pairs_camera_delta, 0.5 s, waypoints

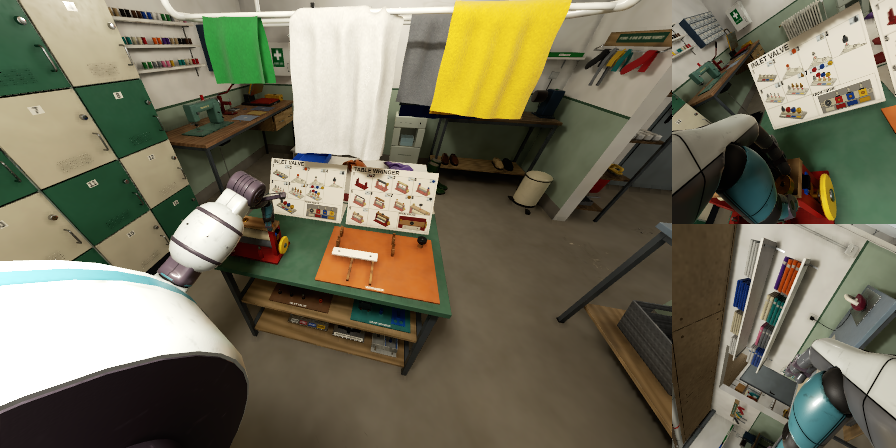R 647 366 84, 25 -72 65, 97 13 -22, 119, tips 21 -14 152, 30 130 154, 6 130 155. L -263 -3 889, 1 78 62, 21 61 -77, 27, tips 22 -35 153, 30 -83 154, 6 -81 154. Base. Head 37 39. Camera 749, 0 -78 -63

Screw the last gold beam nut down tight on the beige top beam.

R: position x=+0 y=+0 z=+0 thumb thumb_x=+0 thumb_y=+0 thumb_z=+0 | L: position x=+1 y=+2 z=+3 rotation rx=+0.2 ry=+0.1 rz=+1.4 grip=-5 thumb thumb_x=+0 thumb_y=-1 thumb_z=+0 index index_x=+0 index_y=+5 index_z=+1 middle middle_x=+0 middle_y=+2 middle_z=-1 | base forward=+0 left=+0 turn_left=+0.0 | head pan=-0.1 tilt=+0.0
